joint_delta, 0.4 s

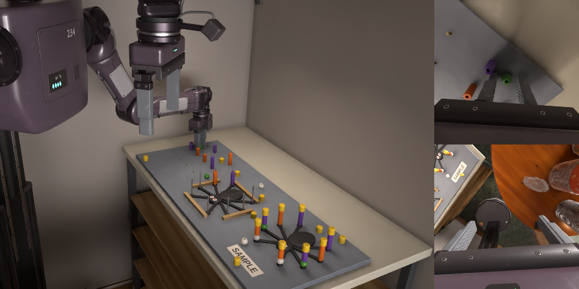R joints -24 146 43 102 -81 49 140, 454 -233 498, 0 0 -100, 0 -100 0, 110. L joints 13 21 61 63 25 -87 78, 276 680 32, 0 0 -100, 24 97 0, 34. Torso joints 842. Base. Camera 694 -865 745, -20 89 -40, 97 24 4

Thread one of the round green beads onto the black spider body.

L501501500496499503500466 B500500500
